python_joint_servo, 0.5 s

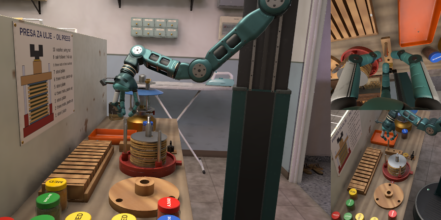R joints 91 38 70 36 -90 118, 135 -525 133, 0 0 -100, -92 40 0, 28, tips 0 -22 153, 19 11 152, -19 11 152. Torso joints 739. Base. Camera 1172 -85 374, -95 -25 -20, -26 96 4
arm.servo_j([1.590, 0.659, 1.222, 0.637, -1.570, 2.060])
arm.gripper.move(0.028)
arm.move_thumb(0.000, -0.022, 0.153)
arm.move_index(0.019, 0.011, 0.152)
arm.move_middle(-0.019, 0.011, 0.152)
torso.move(0.739)
base.move(0.000, 0.000, 0.000)

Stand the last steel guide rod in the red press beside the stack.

arm.servo_j([1.592, 0.650, 1.116, 0.643, -1.483, 1.996])
arm.gripper.move(0.019)
arm.move_thumb(0.000, -0.017, 0.153)
arm.move_index(0.015, 0.009, 0.152)
arm.move_middle(-0.015, 0.009, 0.152)
